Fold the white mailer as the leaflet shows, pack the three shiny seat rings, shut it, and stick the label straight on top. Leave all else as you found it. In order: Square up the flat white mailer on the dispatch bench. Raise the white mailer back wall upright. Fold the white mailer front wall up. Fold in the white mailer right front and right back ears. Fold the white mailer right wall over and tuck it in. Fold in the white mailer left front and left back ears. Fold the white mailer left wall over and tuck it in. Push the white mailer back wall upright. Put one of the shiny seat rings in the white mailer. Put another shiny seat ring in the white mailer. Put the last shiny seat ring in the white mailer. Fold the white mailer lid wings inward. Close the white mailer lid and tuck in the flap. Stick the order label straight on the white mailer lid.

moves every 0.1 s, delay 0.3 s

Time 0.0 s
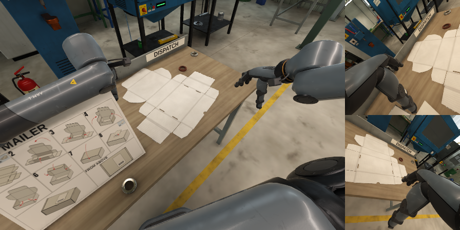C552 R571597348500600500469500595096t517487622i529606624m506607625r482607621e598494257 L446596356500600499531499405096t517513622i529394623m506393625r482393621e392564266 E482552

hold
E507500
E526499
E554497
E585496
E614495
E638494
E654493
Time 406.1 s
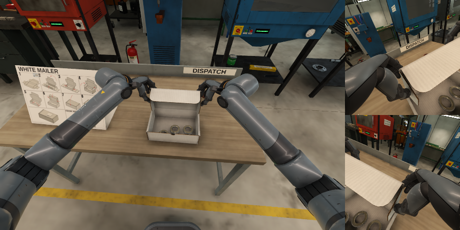C550 R533619373460592506490489599041t516518624i526575625m506575625r485575621e595603269 L477620378540592499473510404040t516481624i526425625m506425625r485425621e407595278 E500550

R498507484504500500500t503501500 L499508484504500499500
R499505491 L499506491t503500500
hold
Rt503501499 Lt502500500
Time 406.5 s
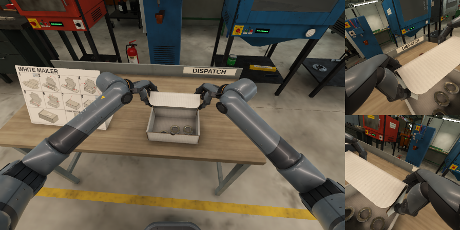C550 R531621369461592507485486598040t516518624i526575625m506575625r485575621e596604265 L478622373539592501469514406040t517482624i526425625m506425625r485425621e405597274 E500550

Rt502501499
Lt501499500
R500501499 L500501499
R499504495502501500500 L500504495502499500500t500499500i500501500
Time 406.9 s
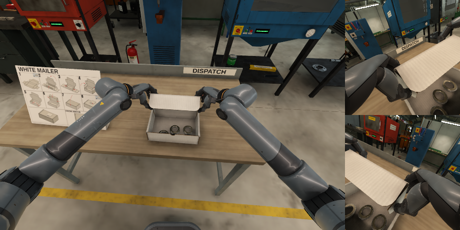C550 R530623366461592509485484598041t517518624i526575625m506575625r485575621e597605262 L478623371540592502469516406041t518482624i526424625m506425625r485425621e404599271 E500550

R499508490504501500500 L499508490503499500500
R498511488504500499500 L499511488504500500500t500498500i500502500
R498512489504500499500 L499512489504500500500i500502499
R499513491504500500500t501501501 L499513490504500500500i500503499
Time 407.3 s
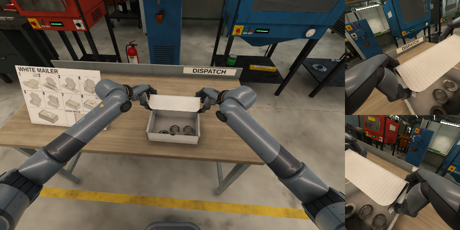C550 R530624365461591511486483597040t517518623i526575625m506575625r485575621e597606261 L478624369540592504469517406041t518482624i526424625m506425625r485425621e404599270 E500550

R499514491503500500500 L500515491504500500500
R499514492503500499500i500498500 L500515492503500500500
R500513494503499499500t501502500 L500514494503501500500
R501509499502492498500 L499509498502508502500
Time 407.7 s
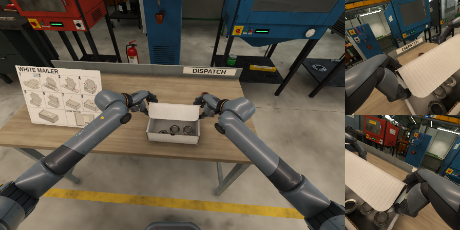C550 R530629361461591516486477596042t517518623i526576625m506576625r485575621e597609254 L478629366540591510469523408042t517483624i526424624m506424625r485425621e403602264 E500550

R502504503500485496500t501503500 L498504502501515504500t501497499
R503500506499481494500 L498501506500519505500t501496499
R504497505499482495500t501500500i500502500m500502500r500503500 L498500506499518505500
R506484502500489497500t500493500i501508500m500508500r499508500 L498499504499511504500t501497500i500502501
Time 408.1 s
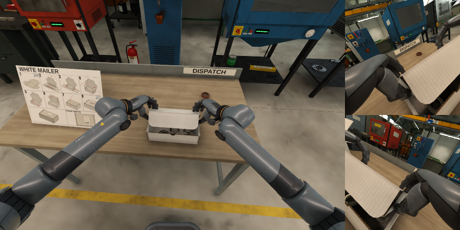C550 R530632360462591517477473594042t517517624i526575625m506576625r485575621e598609251 L477633364540591511462527412041t517483624i526425624m506424625r485425621e402603261 E500550

R507470499t499486500i501515500m500514500r499513500
R505463497t499482500i502518500m500517500r499516500 L500501498500501500500
R502464497t500481500i501514500m500518500r498518500
R497470498499502499500t500481498i501513500m500518500r499515500
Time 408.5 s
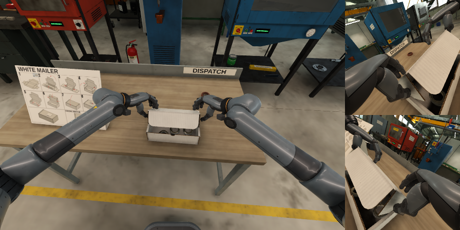C550 R532626360465593509457476587054t517512624i527582625m506582625r484583621e608596259 L476633365535594503443524421039t517480623i526425625m506425625r485425621e397592269 E500550

R492476498499504497500i501510499m500513499r499513500 Lt500500501
R485484497499506495500t500493498 L501501499
R480491497499508494500i500504499 Lt500501501
R477497497499509493500m500501500 Li500503499
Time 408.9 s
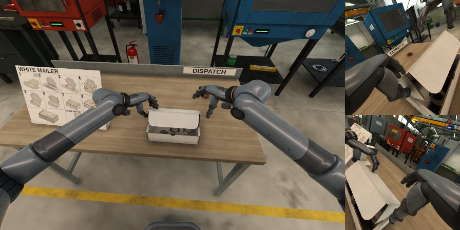C550 R532615359467594509459477588093t517492623i528600625m506602625r483601621e610593261 L476633365536593503443524422038t517480623i526425625m506425625r485425621e397593269 E500550

R475498498499510492500 Lt500501500
R474499498498510492500
R475500497498510492500 Lt500500499
R475499497499510492500i500502499 Lt500500499
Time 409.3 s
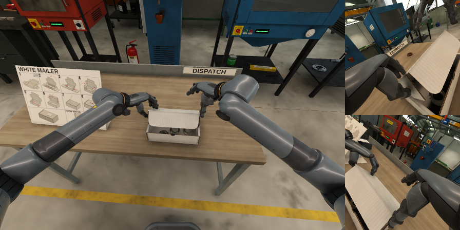C550 R524611358477597511468482593096t517487622i529603624m506607624r482607621e605595267 L476633365536593503443524422039t517481624i526425625m506425625r485425621e397593269 E500550

R475499497499510492500
R477502497499509493500
R479506497499508493500
R485514495499506495500
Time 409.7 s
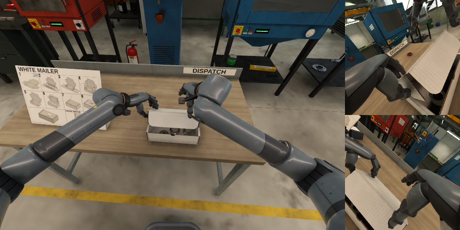C550 R512611357492599511482487598096t517487622i529603624m506607624r482607621e591598279 L476633365536593503443524422040t517481623i526425625m506425625r485425621e397593269 E500550

R491520494499504497500e493504500
R497516496
hold
hold
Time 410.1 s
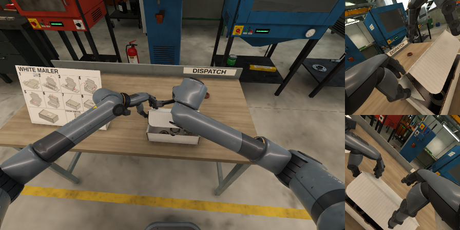C550 R506615355500599511490490599096t517487622i529602625m506607624r482607621e584599283 L476633365536593503443524422040t517481623i526425624m506425625r485425621e397593269 E500550

Li500502500
R500501498
R500510493
R500519488t500502501i500499500m500497500r500498500
R500520487501500500500t500508502i499494500m500491500r501492500
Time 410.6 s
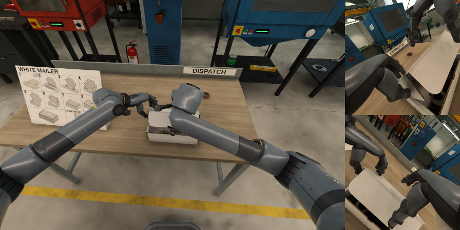C550 R506618355501599510491490599096t517487622i529602625m506607624r482607621e584599283 L476633365536593503443524422040t517482623i526425624m506425625r485425621e397593269 E500550

R500517489502500500500t500512501i499490499m500488500r501489500
R500512494503500500500t500513501i499492499m500488500r501489500
R499507499503500500500i500503499m500488500r501489500
R500505501502500499500i500505500m500488500r501489500
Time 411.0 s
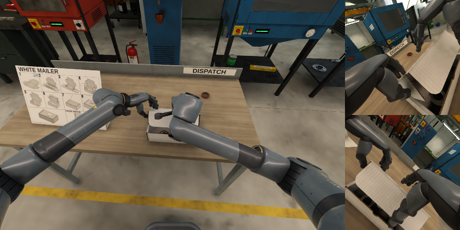C550 R506625350501599511491489599092t517491623i528597626m506601624r483602621e585603278 L476633365536593503443524422040t517482623i526425625m506425625r485425621e397593269 E500550

R500505501502500499500t500504498m500500501r501490500
R499505501503500500500t500508499i500502500m500502500r500496500 Li500499500
R500505501503500500500t500504501i499493501m500499500r500502500
R500504501503500500500 Li500498500
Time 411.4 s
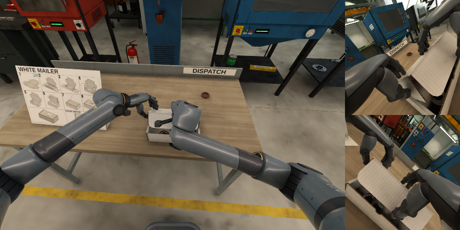C550 R506628350502599515491485598075t517503624i528599624m506590624r484587621e586603276 L476633365536593502443524422039t517482623i526427624m506425625r485425621e397593269 E500550

R500504502503500500500t500502501i499491501m500493500r500499500 L500499501
R500504502503500500500t500503500i500495500r500500499 L497494503
R500505502503500499500i500497500m500496500 L493487504
R499505502503500499500t500503500i500499500m500498500r500499500 L485478504
